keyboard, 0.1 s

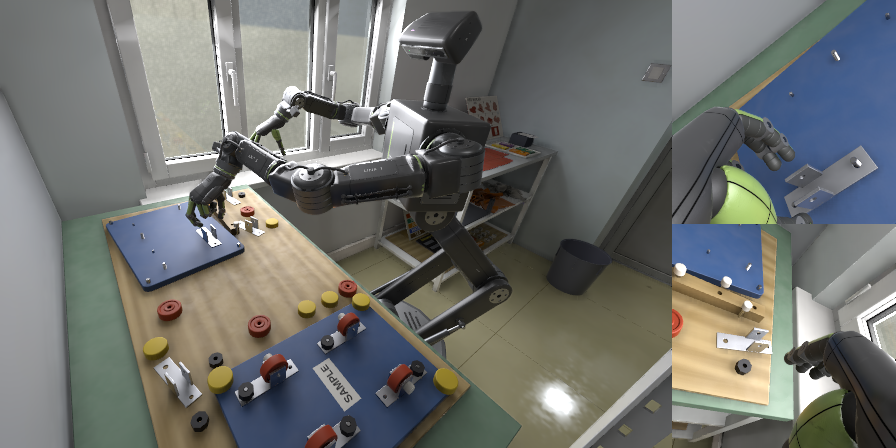R -227 390 1117, 1 100 0, -95 1 -30, 96, tips 15 -12 123, 21 106 124, 4 106 125, -13 107 122, -28 104 102. L -325 467 749, 2 100 3, 75 -4 66, 46, tips 15 -16 124, 24 -78 125, 6 -78 125, -10 -40 63, -21 -39 59. Base. Camera 565, 4 52 85, 100 -8 0

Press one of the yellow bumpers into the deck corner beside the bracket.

L> d8 r19 w6 e2 z9 ring 0 0 1
